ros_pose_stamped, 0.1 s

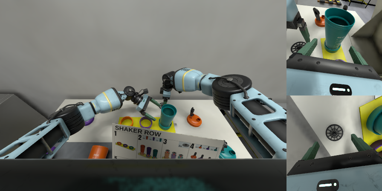R 594 -164 68, 1 0 -100, -98 19 -1, 104. L 455 -83 117, -31 -83 -47, -94 35 -1, 104. Base. Camera 101 0 615, 71 0 -71, 0 -100 0
right_pose: {position: {x: 0.5939, y: -0.1641, z: 0.0678}, orientation: {x: -0.636, y: 0.771, z: -0.002, w: 0.003}}
right_gripper: {position: 0.1039}
left_pose: {position: {x: 0.4545, y: -0.0827, z: 0.1168}, orientation: {x: 0.487, y: -0.706, z: 0.296, w: 0.421}}
left_gripper: {position: 0.1040}
base: {forward: 0.0000, left: 0.0000, turn_left: 0.000}

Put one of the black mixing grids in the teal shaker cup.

right_pose: {position: {x: 0.5929, y: -0.1641, z: 0.0638}, orientation: {x: -0.636, y: 0.771, z: -0.002, w: 0.003}}
right_gripper: {position: 0.0639}
left_pose: {position: {x: 0.4544, y: -0.0827, z: 0.1164}, orientation: {x: 0.487, y: -0.706, z: 0.296, w: 0.421}}
base: {forward: -0.0001, left: 0.0001, turn_left: 0.000}
